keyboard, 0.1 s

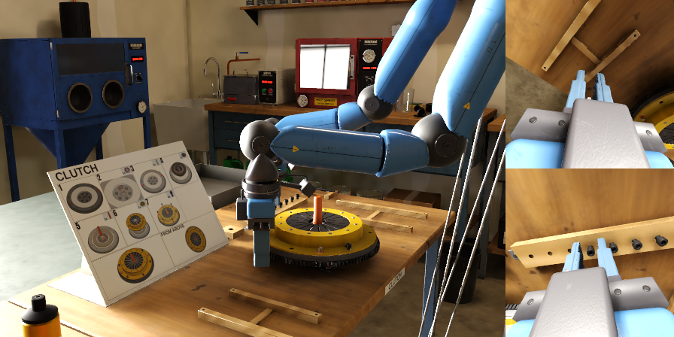R 54 483 1595, 0 100 0, 54 0 84, 26. L 12 399 961, 0 100 0, 3 0 100, 17. Base. Camera 1343, 0 23 97, 100 1 0

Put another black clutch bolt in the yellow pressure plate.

R> x26
